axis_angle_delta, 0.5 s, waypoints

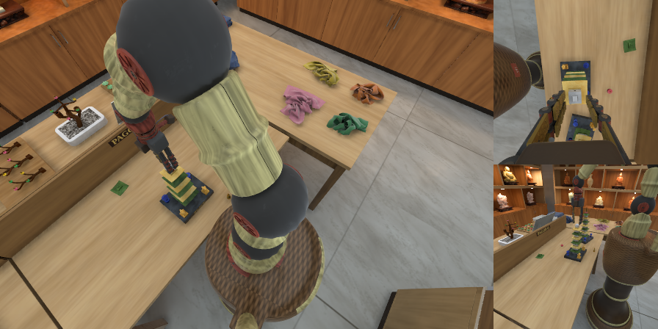R 445 -119 1123, -1 0 -100, 98 -20 -1, 44. Base. Camera 5 130 1832, 21 -45 -87, -90 -43 0

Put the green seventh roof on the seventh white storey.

position: 7.6 2.6 3.0; rotation: 0.37 0.13 -0.92 0.5; gripper: 4.8
base: 0.0 0.0 0.0
